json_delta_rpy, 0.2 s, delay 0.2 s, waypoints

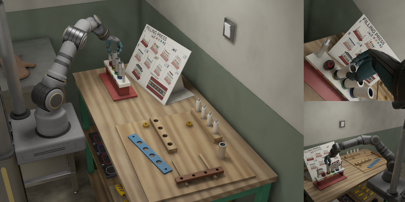R 461 414 189, 0 0 -100, 100 8 0, 23, tips 13 20 104, 19 56 106, 3 56 105. Base. Camera -32 -1404 1085, 30 79 -54, 93 -36 0

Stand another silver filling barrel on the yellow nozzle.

{"arm": {"position": {"x": 0.4, "y": 0.0, "z": -10.6}, "rotation": {"roll": 0.0, "pitch": -0.1, "yaw": 0.4}, "grip": 0.10, "thumb": {"thumb_x": 1.1, "thumb_y": 11.6, "thumb_z": -2.9}, "index": {"index_x": -1.5, "index_y": -7.9, "index_z": -2.3}, "middle": {"middle_x": 0.2, "middle_y": -3.6, "middle_z": -1.1}}, "base": {"forward": -0.4, "left": 0.4, "turn_left": 0.0}}
